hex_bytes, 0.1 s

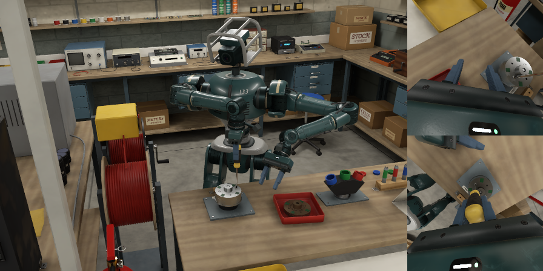R 110 716 1370, 0 100 0, -26 0 -97, 29. L 228 807 1291, -45 70 -55, -77 0 63, 52. Base. Camera 962, -1 42 91, 100 3 0

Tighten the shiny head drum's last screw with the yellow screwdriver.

8017F87CD8098026CEFFF80080080080080080086A800800800
